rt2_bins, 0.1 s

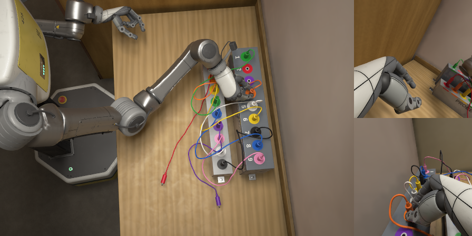R 767 -157 181, 71 -10 -69, -10 -99 4, 2, tips 16 38 135, 17 63 136, 7 49 68, -11 47 60. L 414 156 161, 54 -67 -50, -78 -63 0, 12, tips 15 -30 134, 17 -71 135, 7 -47 80, -11 -44 71. Base. Camera 443 -519 1460, 4 24 -97, 98 -18 -1

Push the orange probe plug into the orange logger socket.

0 128 128 128 128 128 128 255 128 131 126 129 126 126 128 128 128 128 128 128 128 128 128 128 128 128 225 128 128 128 128 128 128 128 128 128 128 128 128 128 128 128
